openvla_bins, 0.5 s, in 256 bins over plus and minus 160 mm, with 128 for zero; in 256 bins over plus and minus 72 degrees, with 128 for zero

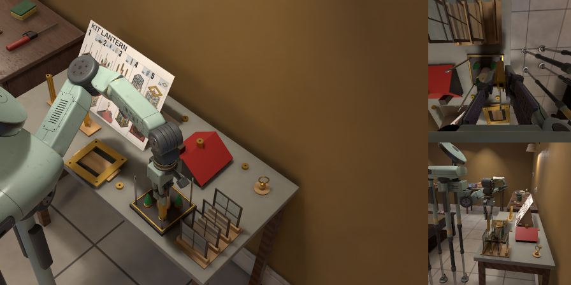R -145 149 1586, -9 65 76, -69 51 -52, 19. Base. Camera 1504, 8 -65 -75

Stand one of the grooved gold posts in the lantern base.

124 159 163 128 128 127 21 128 128 128
